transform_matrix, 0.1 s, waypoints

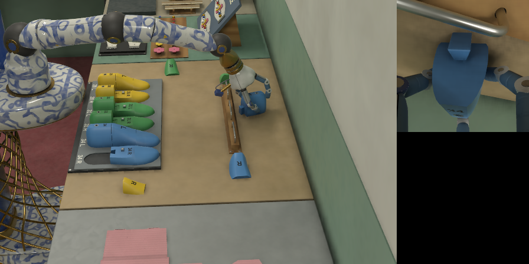R 820 -82 34, 51 3 -86, 21 97 16, 59, tips 0 -38 146, 32 20 146, -32 18 146. Base. Camera 565 -1792 1078, 3 83 -56, 100 -4 -2
matrix: -0.838 0.205 0.506 0.820 0.255 0.966 0.031 -0.082 -0.483 0.155 -0.862 0.034; gripper: 0.059; thumb: 0.000 -0.038 0.146; index: 0.032 0.020 0.146; middle: -0.032 0.018 0.146
base: 0.000 0.000 0.000

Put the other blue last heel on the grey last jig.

matrix: -0.836 0.215 0.505 0.820 0.263 0.964 0.026 -0.081 -0.482 0.154 -0.863 0.034; gripper: 0.043; thumb: 0.000 -0.021 0.141; index: 0.014 0.007 0.139; middle: -0.014 0.009 0.140
